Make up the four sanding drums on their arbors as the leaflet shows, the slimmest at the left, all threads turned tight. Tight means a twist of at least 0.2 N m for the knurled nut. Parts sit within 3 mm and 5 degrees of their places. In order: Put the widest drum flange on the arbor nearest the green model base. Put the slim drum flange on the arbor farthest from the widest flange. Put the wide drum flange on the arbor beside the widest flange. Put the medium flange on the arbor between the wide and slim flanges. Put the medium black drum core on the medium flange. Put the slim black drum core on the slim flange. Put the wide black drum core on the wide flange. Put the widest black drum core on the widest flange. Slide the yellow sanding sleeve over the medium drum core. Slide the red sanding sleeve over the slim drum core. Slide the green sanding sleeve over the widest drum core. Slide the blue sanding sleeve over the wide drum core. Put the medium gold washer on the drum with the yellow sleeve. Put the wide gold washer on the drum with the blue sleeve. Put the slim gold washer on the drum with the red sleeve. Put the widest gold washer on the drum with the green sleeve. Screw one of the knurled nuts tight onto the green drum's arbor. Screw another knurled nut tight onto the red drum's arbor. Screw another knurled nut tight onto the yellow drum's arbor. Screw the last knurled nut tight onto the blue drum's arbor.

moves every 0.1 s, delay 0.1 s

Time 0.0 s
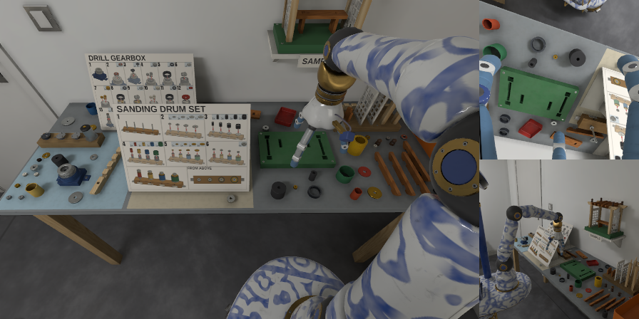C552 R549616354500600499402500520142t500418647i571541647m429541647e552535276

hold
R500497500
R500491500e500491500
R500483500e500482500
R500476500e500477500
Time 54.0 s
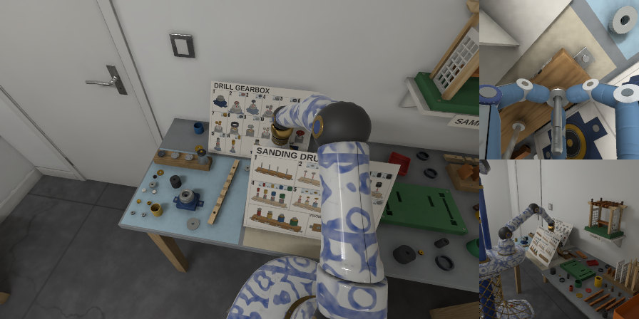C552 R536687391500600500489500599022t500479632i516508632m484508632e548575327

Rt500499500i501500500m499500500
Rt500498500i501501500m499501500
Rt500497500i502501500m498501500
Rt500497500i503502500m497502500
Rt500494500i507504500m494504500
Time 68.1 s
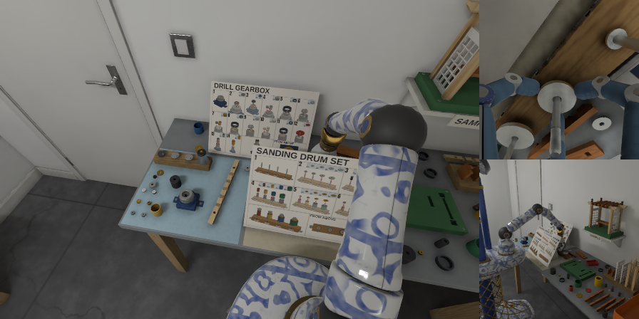C552 R577687384500600500498500600050t500464639i527515633m472514634e568573323

Rt500500498m498503502
R500498500t500503496
R500490500
R500480500t500502498
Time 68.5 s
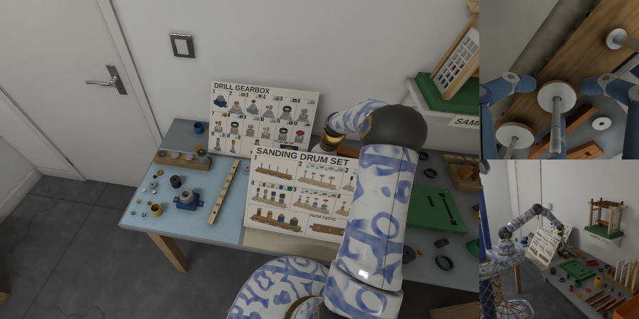C552 R577687384500600500498500600056t500463638i531518636m469518637e567572322

R500465499
R500454500500498500500
R499450501499487500500
R497453504499476500500
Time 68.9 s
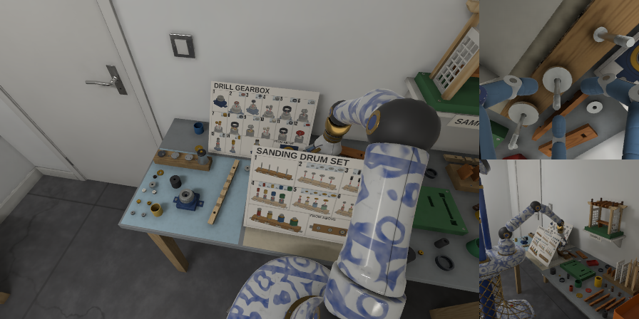C552 R577671385500600500495500600056t500465637i531518636m469518637e566563316

R494465510499473500500
R489478516500473500500
R479487520500470500500
R470489520500466500500
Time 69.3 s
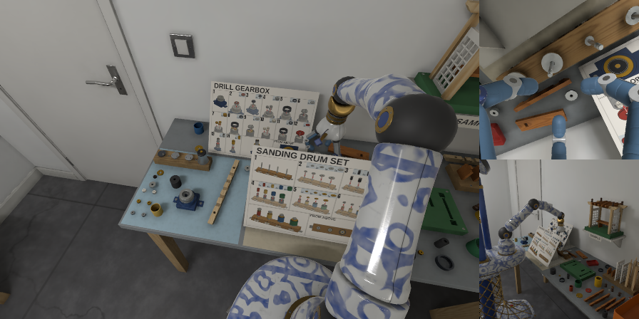C552 R573658389500600500456500590056t500465637i531518636m469518637e566563316

R461486513499461500500
R455483505500457500500
R452482499500456500500e492494497
R454484497500458500500
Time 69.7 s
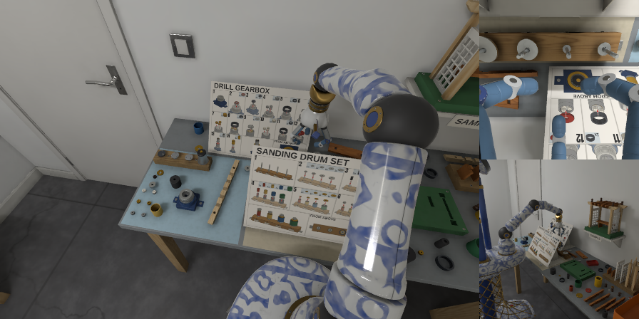C552 R556652393500600500414500551056t500465637i531518636m469518637e562562316

R463487497500466500500
R473491497500475500500
R485495498500487501500
R495499500500496501500
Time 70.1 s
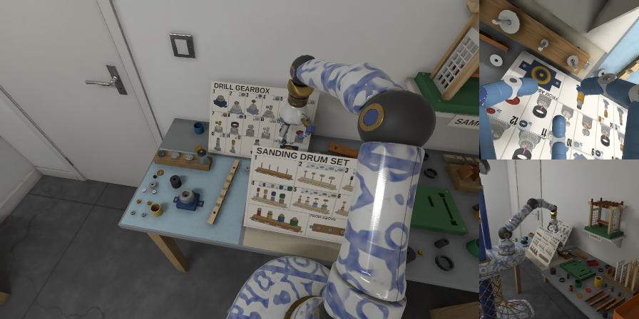C552 R542647392500600500400500508056t500465637i531518636m469518637e560561316

hold
hold
B501499500
B503494500
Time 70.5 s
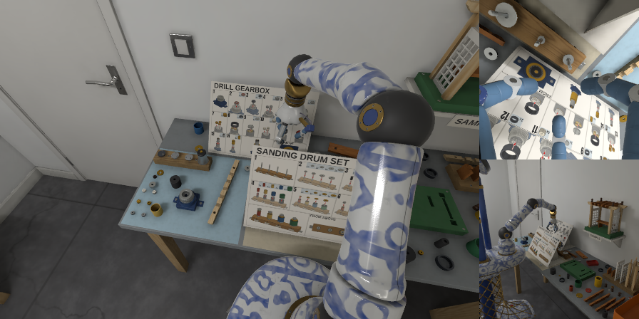C552 R542647392500600500400500507056t500465637i531518636m469518637e560561316

B506484501
B511473502
B515462503
B519453504
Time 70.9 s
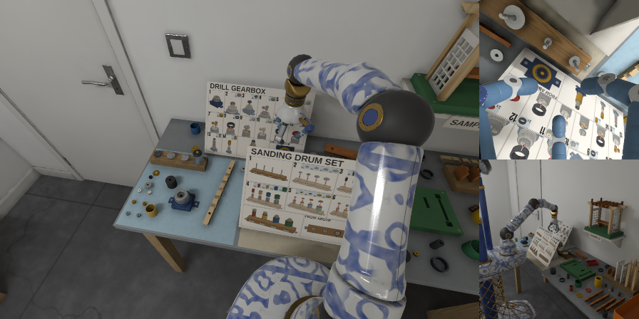C552 R542647392500600500400500507056t500465637i531518636m469518637e562561317

B522447504
B524442504
B525439505
R501499499 B525439505
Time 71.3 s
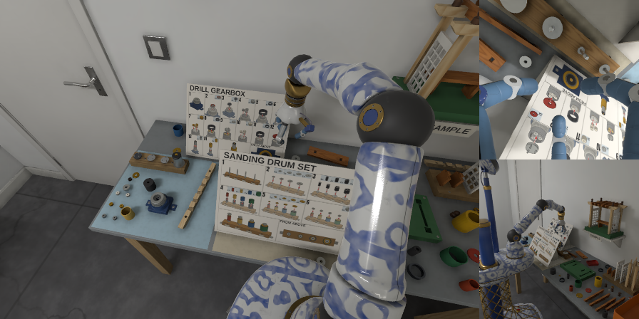C552 R542647392500600500400500507056t500465637i531518636m469518637e563561317

B524441505
B522446504
B520452503
B516462503
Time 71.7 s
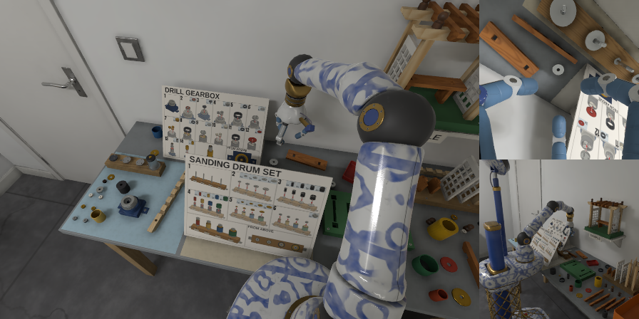C552 R542647392499600500400499507056t500465637i531518636m469518637e562561316

B512471502
B507483501
hold
hold
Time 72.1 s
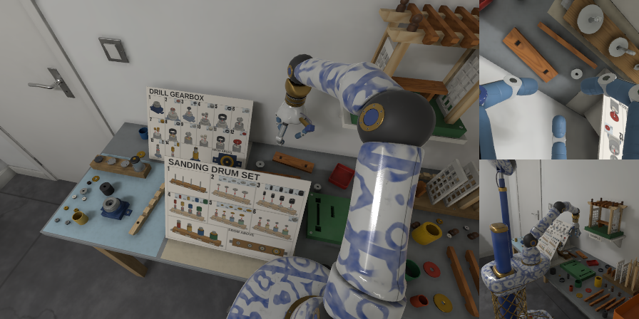C552 R542647392499600500400499507056t500465637i531518636m469518637e559561316

hold
hold
R498506501500493500500t500501499i498499498m502499498
R494513503500484500500t500504496i495497496m505497496
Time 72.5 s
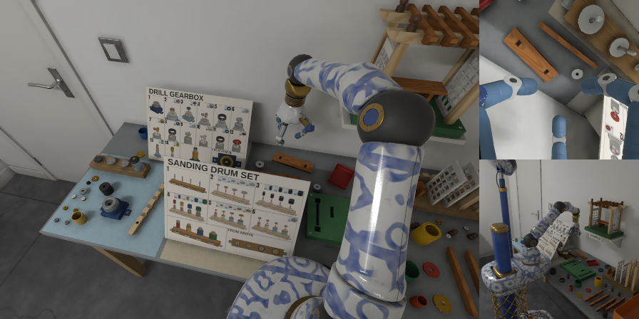C552 R542647392499600500400499506056t500465637i531518636m469518637e560562316

R490521504500474499500t500504496
R488526505500468499500i496498498m504498498
R487529506500464500500t500502499i497498499m503498499
R487530506500463500500t500502500i498499500
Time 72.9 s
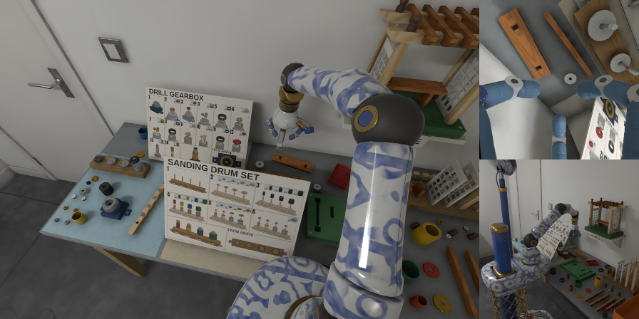C552 R538656394500600500406500467045t500469633i526515633m474515633e560568321

R487530506501463500500t500502500
R488527506501466500500t500498501m501500500
R490521505501473500500t500501499i496498498m504498498
R493515503500481500500t500502500i499500500m501500500
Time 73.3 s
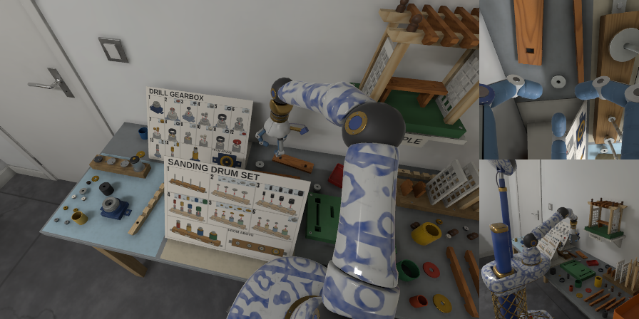C552 R532668396500600500434500425042t500469633i524514633m476514633e560576327

R496508501500490500500
Ri502501501m498501501
hold
Ri501500500
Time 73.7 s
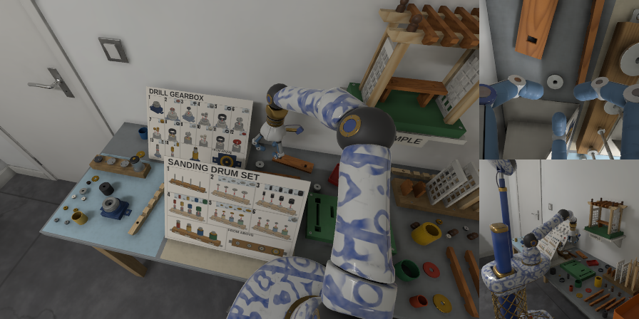C552 R531671397500600500444500417040t500472633i524514633m476514632e560578328

hold
Re492494498
Re482490497
Re477489497
R500499500500499500500e476490497
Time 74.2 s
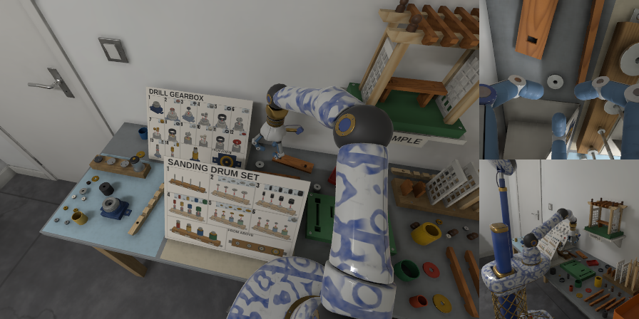C552 R531671397500600500444500417040t500472633i524514633m476514633e554575327

R500499500e476491497
Re476493497
Re476495496
hold
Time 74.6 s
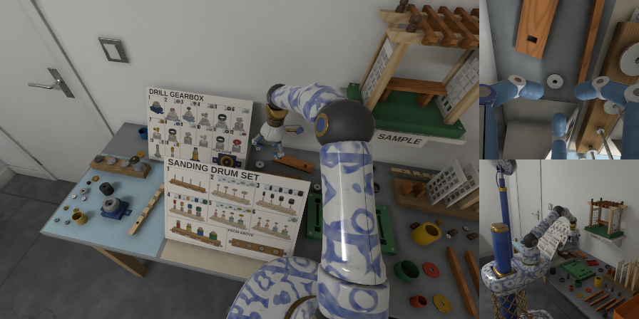C552 R531671397499600500445500417040t500472633i524514633m476514633e544572326

hold
hold
hold
hold
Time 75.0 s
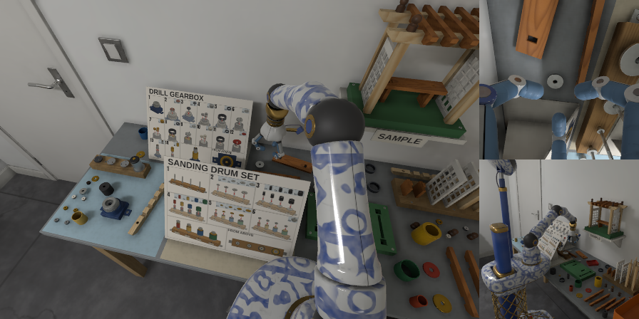C552 R531671397500600500444500417040t500472633i524514633m476514633e543572325

Rt500505502i499500503m501500503
Rt500518507i496499511m504498511
Rt500536507i491498519m507495519
Rt500549499i489498518m508494518
Rt500544490i490498511m508495511
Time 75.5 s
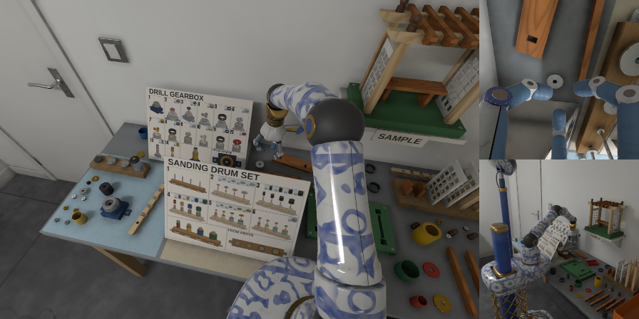C552 R531671397500600500445500417021t500497642i521514649m477513649e543572325

hold
Rt500509495
Rt500504496
Rt500502498
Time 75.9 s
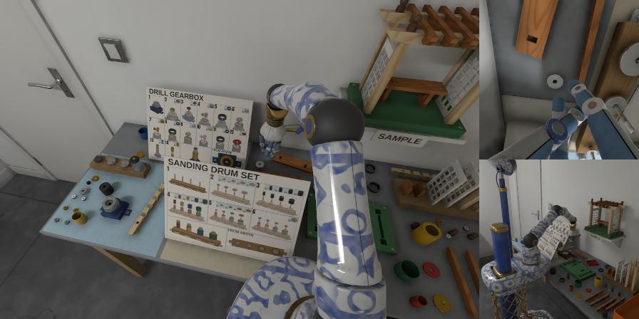C552 R531671397500600500445500417030t500532632i513513656m484509656e543572325

R498507500
R496517500
R494527502
R493533505
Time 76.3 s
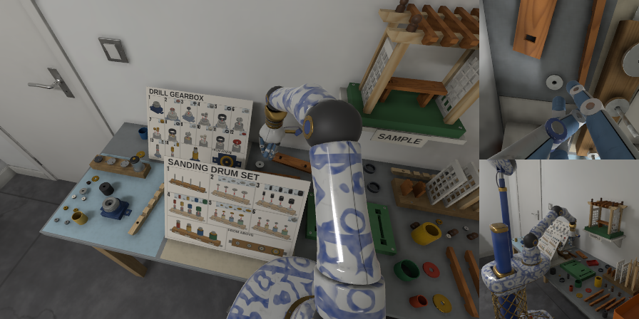C552 R530676397500600500445500417030t500533630i513512656m485508656e542575328

R493533506501500500500
R495529505
R496522503
R498515501
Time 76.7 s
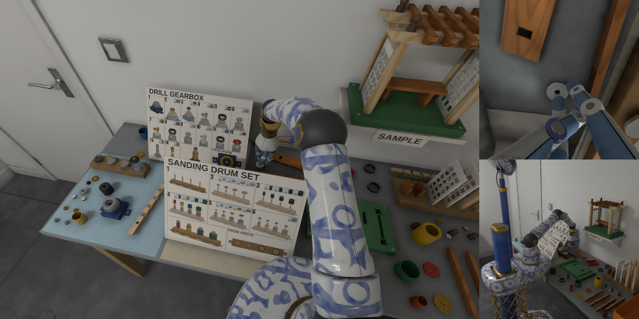C552 R527689399500600500445500417030t500533630i513512656m485508656e541584332

R499508500
R501505500
hold
Rm498500500
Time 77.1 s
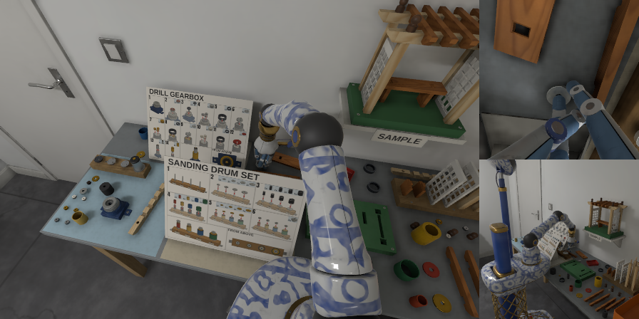C552 R527691400499600501445500417029t500533630i513512656m486508655e541585332

hold
R504504500m497499500
R509504501
R515504503
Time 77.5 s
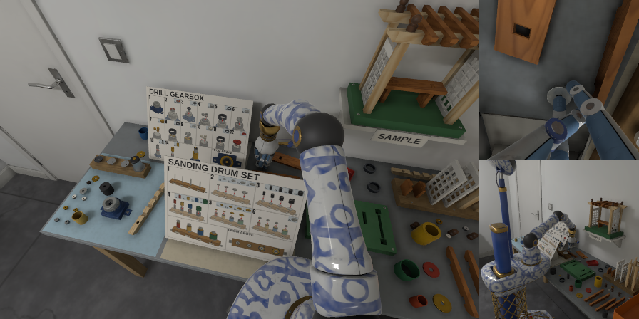C552 R528691400499600501445500417031t500533630i513512656m484510656e542585332

R520505504m499497500
R518504504m500497500
R514503502
R510501501m501497500
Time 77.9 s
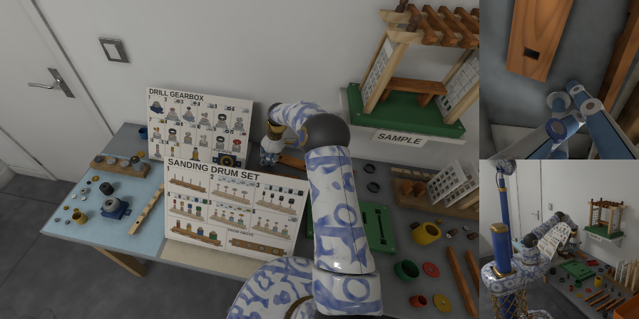C552 R534691402499600501445500417032t500533630i513512656m481510656e545586333

R506498500m503497499e497498499
R504491500m504497499
R502482499500500499500
R504473498
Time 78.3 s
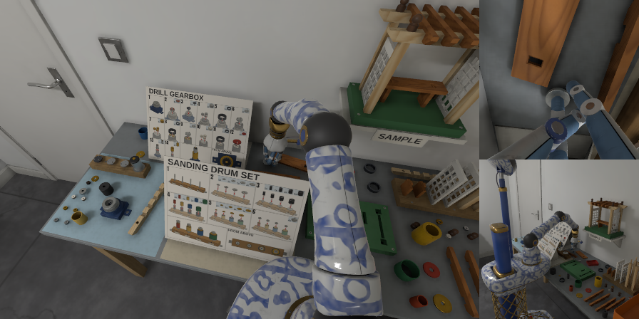C552 R536688401500600500445500417029t500533630i513512656m485506655e545583331

R505467498
R506466498
R505470498m500501500
R504479498
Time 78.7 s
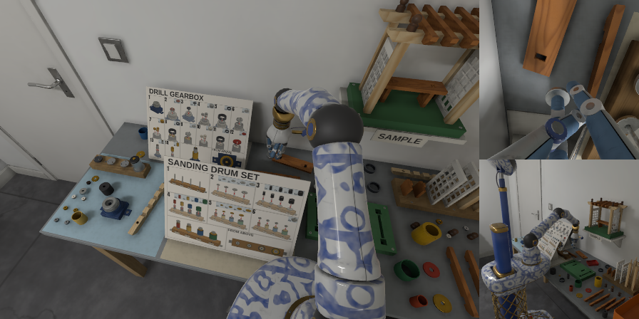C552 R538674400500600501444501417029t500533630i513512656m486506655e546575328

hold
Rm500501500
hold
hold
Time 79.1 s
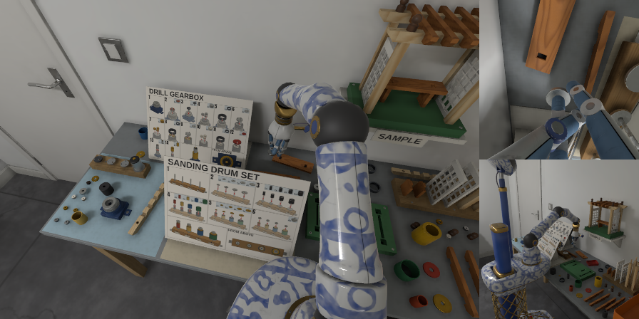C552 R539672400500600500444500417029t500533630i513512656m486507655e547574327

Rm499501500
Rt500492507i505503501m494503502
Rt500464521i522511501m478513502
Rt500433526i536518499m461523498
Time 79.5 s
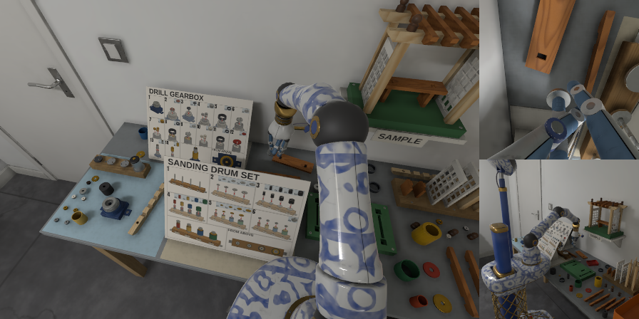C552 R539672400500600500444500417032t500522639i518515656m477512657e547574327

Rt500409513i545521494m454527491
Rt500420497i540519491m465521491
Ri527513491m478514491
Rt500478492m485509492
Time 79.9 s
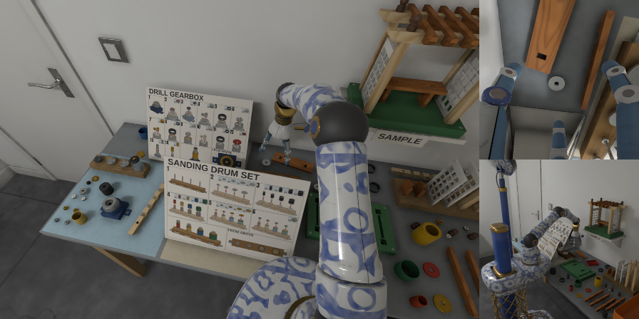C552 R539672400500600500444500417132t500425650i565538650m438536653e547574327

hold
Rt500498498i501501498m494503496
R499499500500507500500t500506499i495497499m503498498
R497499500500517500500t500512500i490495500m509495500
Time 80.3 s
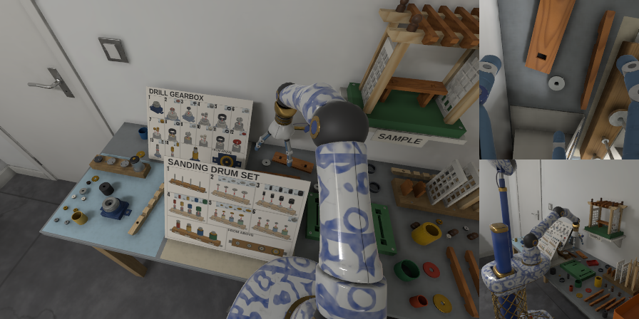C552 R538672400500600500441500419142t500420647i568539647m431540647e546574327

R495499501500527500500t500513500i490494500m510495500
R494499501500536500500t500510500i490494500m509495500
R493499502500541500500t500506500i491495500m509495500
R492499502500543501500t500504500i490495500m509495500
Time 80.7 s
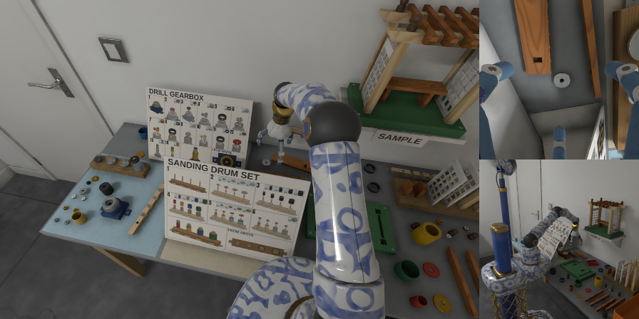C552 R536672401500600500410500456114t500435647i556532647m444533647e542575327

R493500501500543501500t500504500i490495500m509495500
R493499501500543500500t500506500i490494500m509494500
R493499501500543500500t500508500i490494500m509494500e483503500
R493499502500541500500t500509500i490494498m509494500
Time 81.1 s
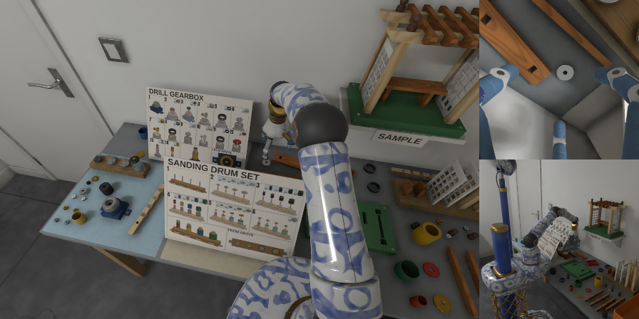C552 R533671401500600500402500518092t500442647i544525647m454526647e536576327

R494499502500535500500t500508500i490494494m510494496
R496500501500526500500t500508500i490494490m510494492
R498500500500516500500t500508500i490494488m510494489
R499500500500507500500t500510495i496498494m507497491
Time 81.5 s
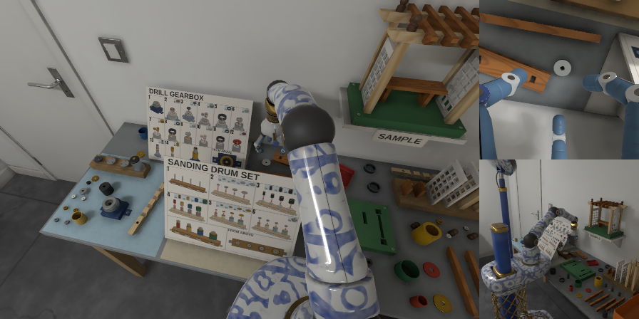C552 R531671402500600500416500555064t500452647i530518637m468518640e533577327

Rt500512491i497498495m504498494
Rt500512488m503499496
Rt500511493i496498497m504498498
Rt500498502i500500499m500500499
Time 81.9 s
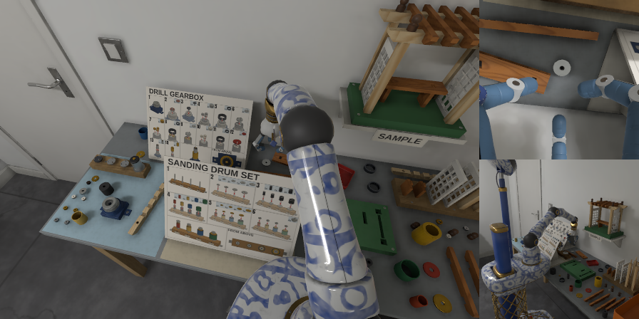C552 R531671402500600500417500556048t500467635i527515632m473516633e532577327

R499507500t500499500m500500499
R496520501t500502496i499500500m501499499
R495535502501500501500t500507497i492496497m508495496
R497546502t500499500i500500501m499500500
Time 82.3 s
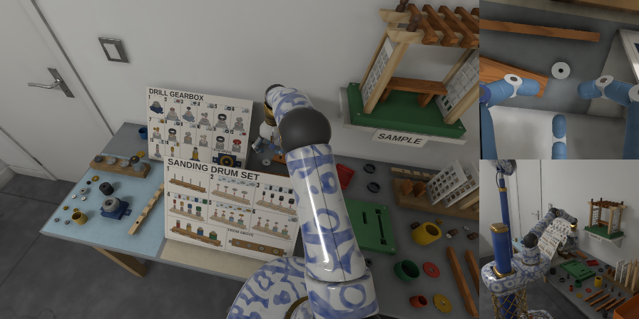C552 R530679402500600500417500556043t500469634i525515631m475514632e532581329

R500545500t500499499i501500500m499500500
R500538500t500499498i505502502m496503502
R500528500
R500519500
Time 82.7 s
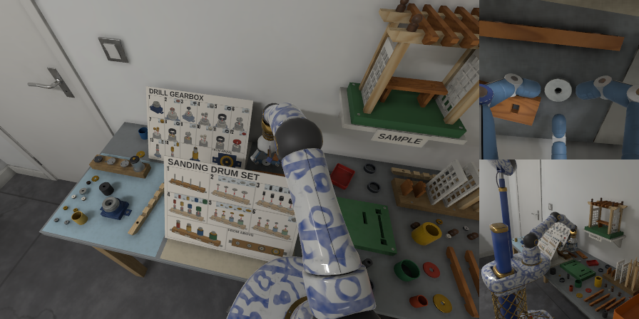C552 R530696402499600500417499556046t500468633i527515632m474516632e532590333

R501510500
hold
R500501500
hold
Rt500499500m500499500
Rt500504500i496498500m504497500
